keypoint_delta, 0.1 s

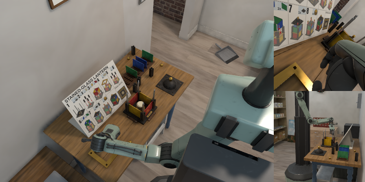R -146 1214 584, 4 100 3, 31 -4 95, 22, tips 22 28 129, 23 85 130, 8 53 89, -13 48 80. Base. Camera 1285, 0 79 61, 100 -1 0

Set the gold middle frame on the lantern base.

R500516502495499504503500491t500501500i500500500m500500500r500500500 B500500500
